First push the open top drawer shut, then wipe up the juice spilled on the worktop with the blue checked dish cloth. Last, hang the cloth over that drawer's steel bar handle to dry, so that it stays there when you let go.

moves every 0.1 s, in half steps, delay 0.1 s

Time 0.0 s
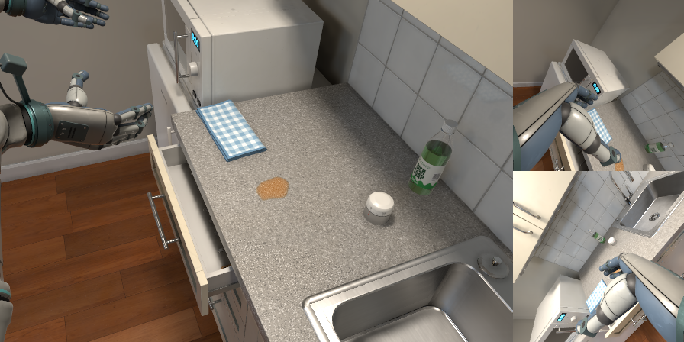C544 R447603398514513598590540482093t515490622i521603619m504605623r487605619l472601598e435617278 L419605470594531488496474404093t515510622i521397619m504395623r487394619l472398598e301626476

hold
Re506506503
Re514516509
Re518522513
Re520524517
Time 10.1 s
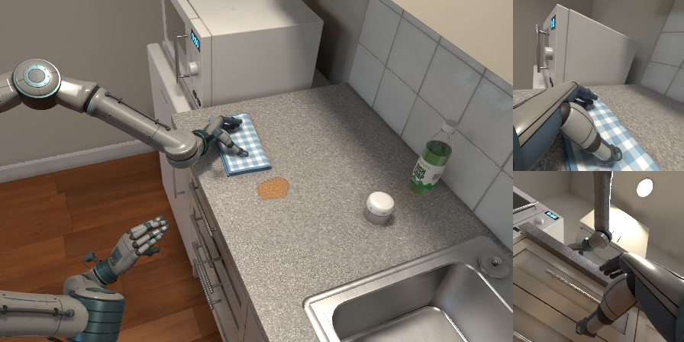C544 R449728420581522554518402512093t515490622i521603619m504605622r488605619l472602598e439681340 L500691476579558522513518403093t517508622i521397619m504395623r488393619l472398598e387638452

L532508414500534500500t495504499
L532508414500534500500
L532510414498534501500
L532510409498534501500t495504499
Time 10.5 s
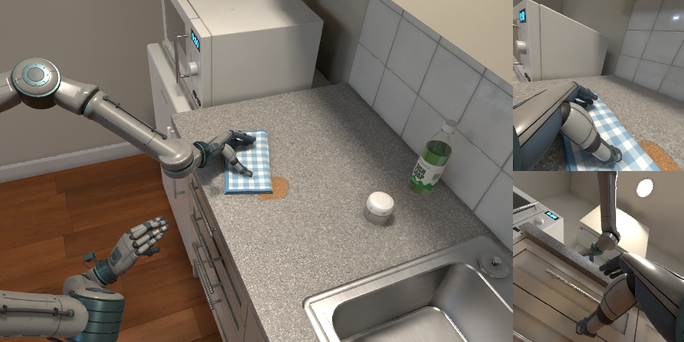C544 R449728420581522554518402512093t515490622i521603619m504605622r488605619l472602598e439681340 L507691458582558502489519402093t517509622i521397619m504395623r488394619l472398598e388637451

L532510411498534501500t494504498r499502500l498502501
L531510416498532501500
L526510425500528500500t494504498
L523510427499520498500
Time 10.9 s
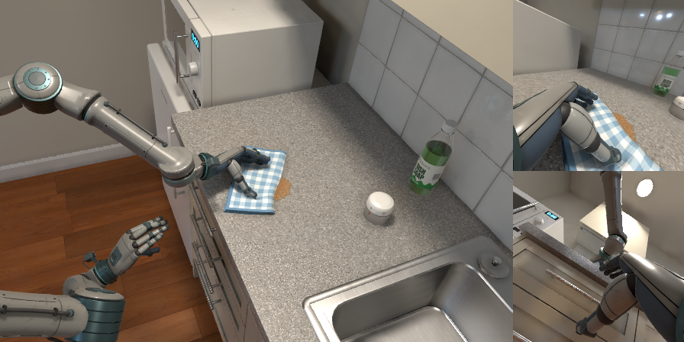C544 R449728420581522554518402512093t515490622i521603619m504605622r488605619l472602598e439681340 L513691440580558483467518407093t516509622i521397619m504395623r488395619l472398598e389638448

L520510431t494504499l498503502
L531510448r499501501
L547510469l498502501
L552512500
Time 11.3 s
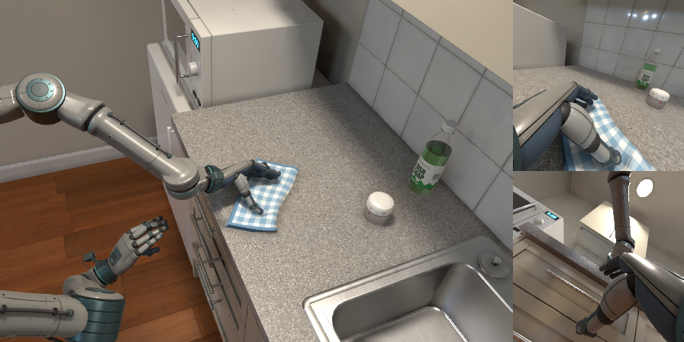C544 R449728420581522554518402512093t515490622i521603619m504605622r488605619l472602598e439681340 L519691428579557478462518409093t515511622i521397619m504395623r487396620l472399599e393640441

L551512528t495501499l498500500
L538510552l499502501
L518510565t495498500r499498499
L496510565t495497500r499497499
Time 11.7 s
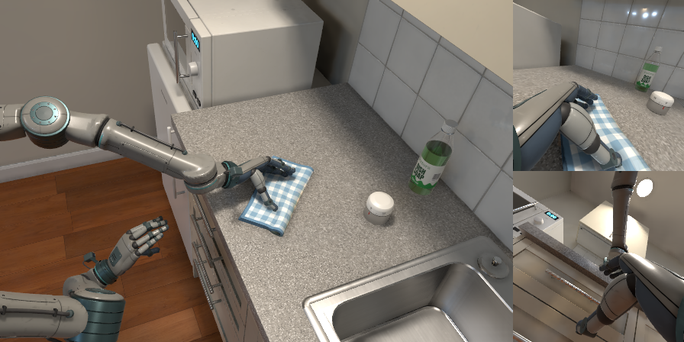C544 R449728420581522554519402512093t515490622i521603619m504605622r488605619l472602598e439681340 L527691434579558478461518410093t515514621i521397619m504395623r488397620l472400599e397648431

L475508556t495497500
L458508528t495497500r499497499
L449508502t495497500l498502501
L453506470
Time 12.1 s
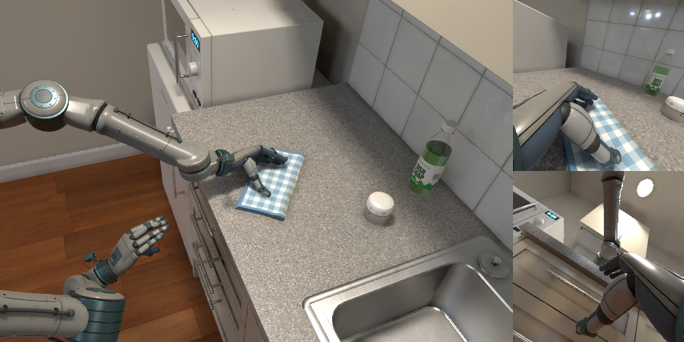C544 R449728420581522554519402512093t515490622i521603619m504605622r488605619l472602598e439681340 L521691443579557478462518409093t515509622i521397619m504395623r488394619l473401599e393644441

L465506446l498503502
L485508433t495502500l498504502
L506510434r499501500
L528510449t496504499
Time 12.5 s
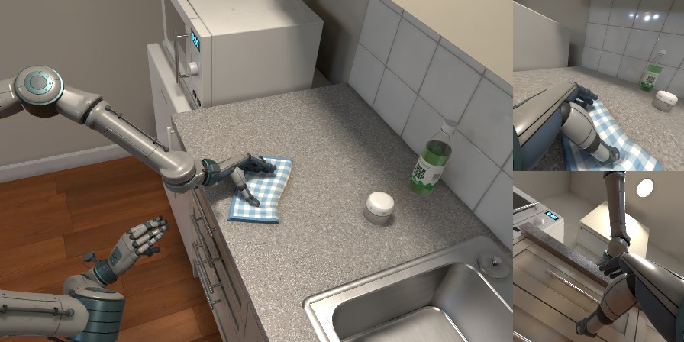C544 R449728420581522554518402512093t515490622i521603619m504605622r488605619l472602598e439681340 L515691432579557478462518409093t514507622i521397619m504395623r487393619l473402600e391638445

L545510470r500502500l498504502
L552510500t497504499r500501501
L551510528r500501501
L537510553
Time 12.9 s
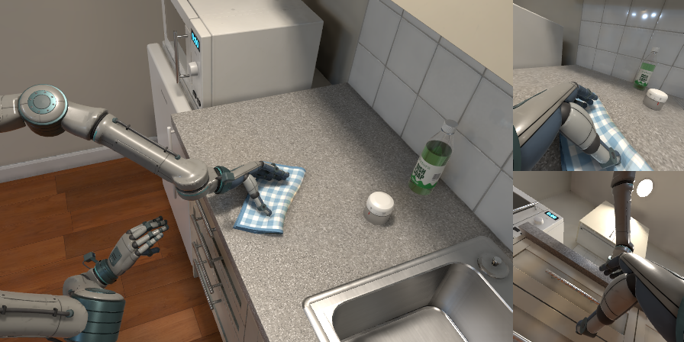C544 R449728420581522554518402512093t515490622i521603619m504605622r488605619l472602598e439681340 L524691429579558478461518410093t514512621i521397619m504395623r487395620l473405601e396643435

L519510567t497498500
L496510565t497497500
L475508556r500499499
L452508546498500501500l496500500
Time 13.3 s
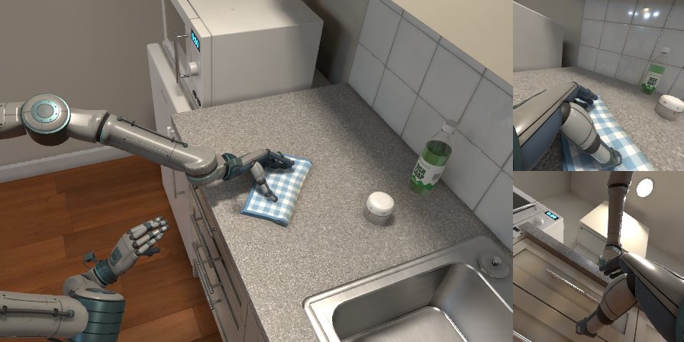C544 R449728420581522554519402512093t515490622i521603619m504605622r488605619l472602598e439681340 L526691441579558478461518410093t515512621i521397619m504395623r488395620l474406602e396648433

L434508539498502501500t496499500
L423506538500504500500
L420508537500506500500l496501500
L420508537498506501500
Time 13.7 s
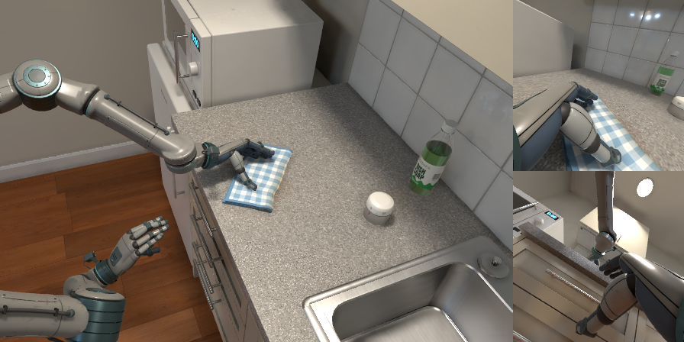C544 R449728420581522554518402512093t515490622i521603619m504605622r488605619l472602598e439681340 L512691449578558477460519410093t515510622i521397619m504395623r488395619l473405601e387639452

L419508535
L417508536498504501500t495501499l496502501
L419508535498506501500l496503502
L433508531r499500500l497504502
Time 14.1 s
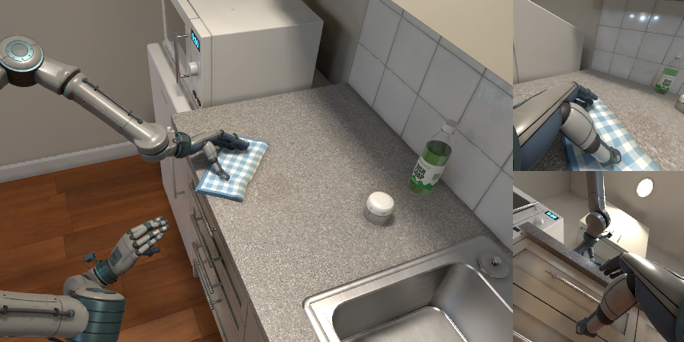C544 R449728420581522554519402512093t515490622i521603619m504605622r488605619l472602598e439681340 L494691456578558474457518412093t515510622i521397619m504395623r488394619l473405601e374633466

L453508522l496504502
L475510513498502501500l496504501
Ll496503501
Ll496503501
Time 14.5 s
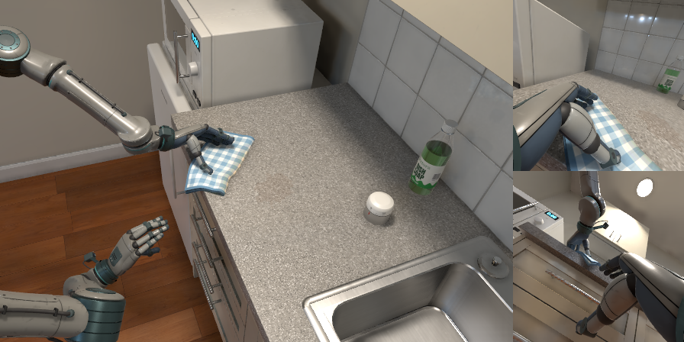C544 R449728420581522554518402512093t515490622i521603619m504605622r488605619l472602598e439681340 L486691460577557473455518412093t515511621i521397619m504395623r487395619l474408602e364631472

Lr499499500
L501500502500500500500l496504502
L500498504500498504500
L500496504500498509500t499493500i500504501m500505500r500504501l498500500
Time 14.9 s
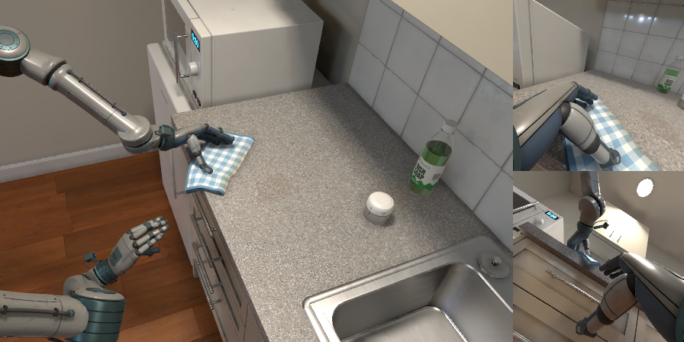C544 R449728420581522554519402512093t515490622i521603619m504605622r488605619l472602598e439681340 L486690460577558473455519412093t513511621i521397619m504395623r487394619l472409603e364631472

L502488508501496515500t501485501i500511503m500512500r501513501l499501501
L505480513502494521500t502485501m500512500r501512500l500500501
L509480518505492527500t502487501m500512500r501509499
L510486520507490530500t501491500i500510501m500511500r500509499l501505502
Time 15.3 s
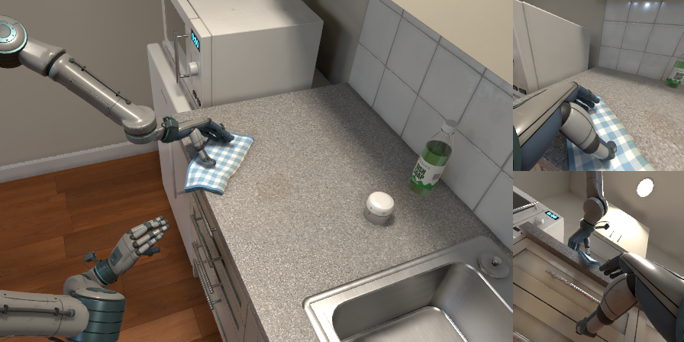C544 R449728420581522554519402512093t515490622i521603619m504605622r488605619l472602598e439681340 L487688463570568477457514411075t514497622i521407622m504407623r488406620l472410604e366624470

L511490521508490532500t501489500i500515501m500502500r500509500
L511494521508490532500t500502500i500507501m500503500r500503500l500502501
L510496520506490533500t500502500i500501500m500502500r500503500l500501500
L510498520506490533500t500502500m500503500r500501500
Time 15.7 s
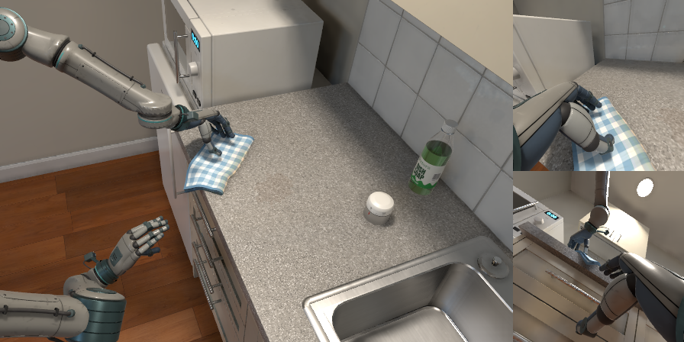C544 R449728420581522554519402512093t515490622i521603619m504605622r488605619l472602598e439681340 L488687468553584486460509409059t515490622i521418623m504413623r488414619l473414605e373614460

L511498521506490533500t500497500i500501500
L511500521508490532500t501481497i499510500m500506499
L510500520509492534500t500499500i500499500m500501500
L509504518506492533500m500499500
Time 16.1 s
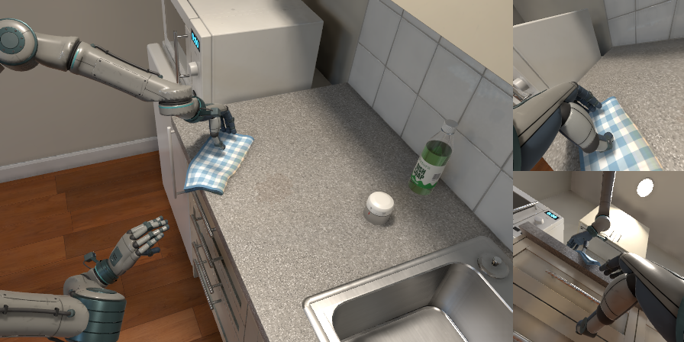C544 R449728420581522554519402512093t515490622i521603619m504605622r488605619l472602598e439681340 L490687473532595493466505406046t516481621i521422623m504418623r488415619l473414605e381615452

L509510513506492529500
L508516511507494526500
L504518507505494518500
L501518502503496510500
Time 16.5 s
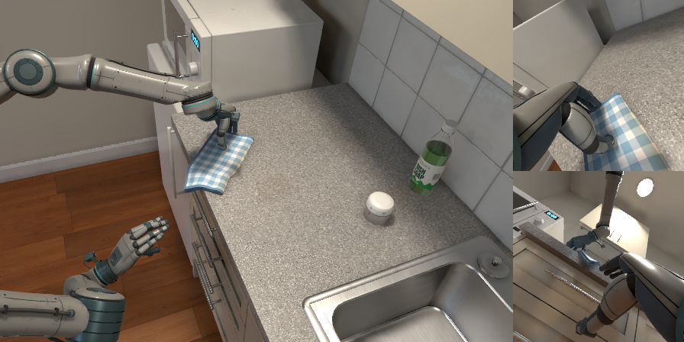C544 R449728420581522554519403512093t515490622i521603619m504605622r488605619l472602598e439681340 L491689476512599498470502405058t515489622i521416623m504416623r488415619l473414605e391625442

L501510502503500505500
hold
hold
L500500500
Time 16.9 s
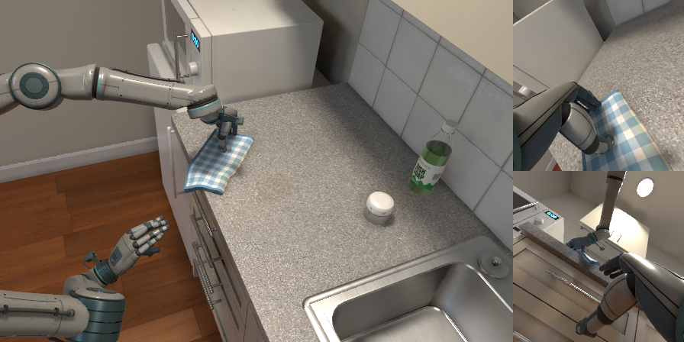C544 R449728420581522554519402512093t515490622i521603619m504605622r488605619l472602598e439681340 L491691476508600499471502404058t515489622i521416623m504416623r488415619l473414605e394631439

L499502498
L499506498
L499512498
L502514499
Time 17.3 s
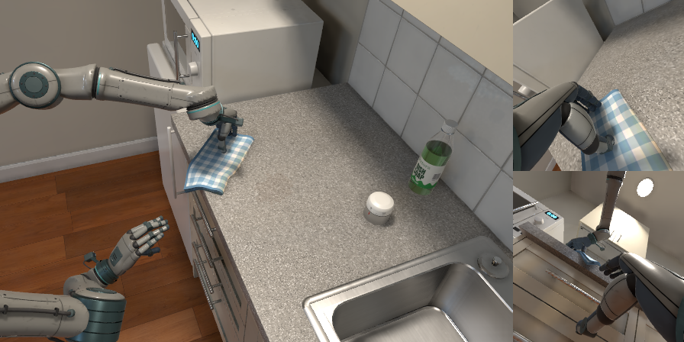C544 R449728420581522554519402512093t515490622i521603619m504605622r488605619l472602598e439681340 L491692476508600500471502404058t515489622i521416623m504416623r488415619l473414605e393630439

L502514499
Lt500494500i500506500m500505500r500505500l499498500
hold
Li500506500m500505500r500505500l499500500
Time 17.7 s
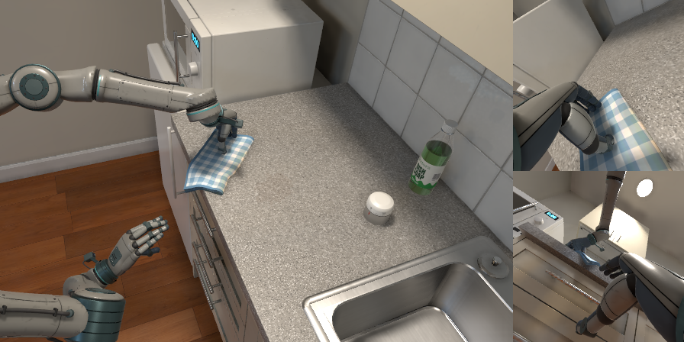C544 R449728420581522554518402512093t515490622i521603619m504605622r488605619l472602598e439681340 L491693476509600500471502404054t515487622i521419623m504418623r488417620l472413605e394631439

Lt500497500i500505500m500505500r500505500l500503501
Li500505500m500505500r500505500
Li500505500m500505500r500505500
Lt500497500i500505500m500505500r500505500l500504501
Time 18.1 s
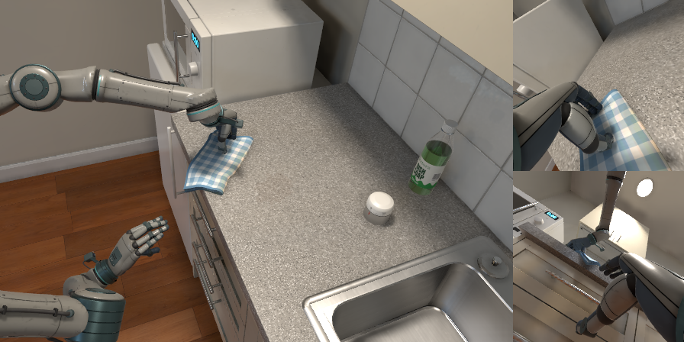C544 R449728420581522554518402512093t515490622i521603619m504605622r488605619l472602598e439681340 L491693476509600500471502404047t515486622i521424623m504424623r488423620l472415606e394631439

Lt500496500i500505500m500504500r500505500l500504501
Lt500495500i500505500m500504500r500505500l500504501
Lt500495500i500505500m500504500r500505500l500504501
Lt500495500i500505500m500504500r500505500l500505501
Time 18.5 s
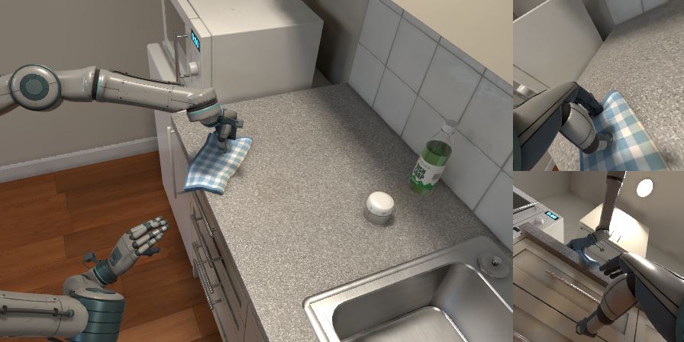C544 R449728420581522554518402512093t515490622i521603619m504605622r488605619l472602598e439681340 L491693476509600500471502404040t515484622i521430623m504429622r488429620l472420607e394631439

Lt500494500i500506500m500504501r500506500l500505501
Lt500494500i500506500m500504501r500506500l500505501
Lt500494499i500506499m500504500r500506500l500506500
Lt500494500i500506499m500505500r500506500
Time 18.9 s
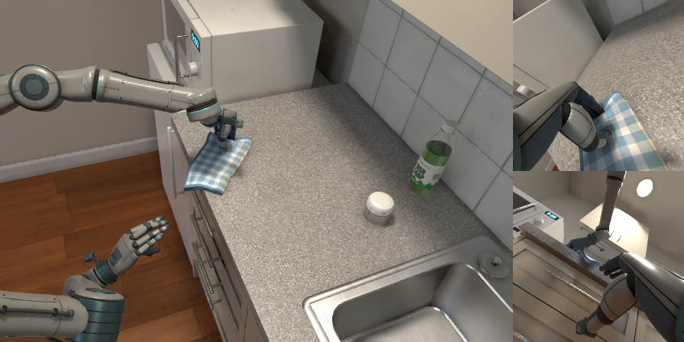C544 R449728420581522554518402512093t515490622i521603619m504605622r488605619l472602598e439681340 L491693476509600500471502404029t515480622i521436623m504434623r488435620l472426608e394631439

Lt500494500m500505500r500506500l500504500
Lt500494500m500504500r500506500l500506500
Lt500494500i500504499m500504500r500506500l500506500
Lt500493500i500505499m500504501r500506499l500505500
